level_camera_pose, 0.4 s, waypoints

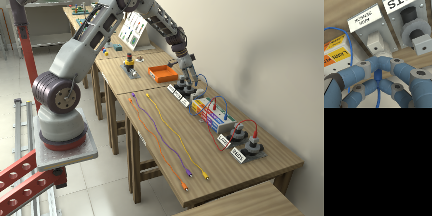R 172 621 1334, 40 92 0, 3 -1 100, 0, tips 18 -4 145, 18 5 145, -18 8 146, -18 -9 147. Base. Camera 1602, 1 51 86, 100 -2 0
R543655583540592500503499600000t500500500i500500500m500500500r500500500 B500500500

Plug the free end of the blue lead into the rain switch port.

R543657583540591500503499600000t500533476i500456461m500452459r500548459
